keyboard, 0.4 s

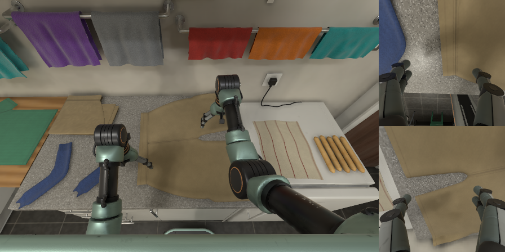R 129 631 460, -1 100 1, -100 -1 4, 123, tips 0 -71 146, 12 69 147, -12 69 147. L -226 651 264, 0 100 1, 100 0 0, 122, tips 0 70 146, 12 -69 147, -12 -69 147. Base. Head 0 54. Camera 879, 0 81 58, 100 0 0

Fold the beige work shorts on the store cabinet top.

R> d4 r11 w13 i3 e14 j3 x32 thumb 0 9 0 index 0 -14 0 middle 0 -14 0 L> r12 w19 i2 x31 thumb 0 -9 0 index 0 14 0 middle 0 14 0
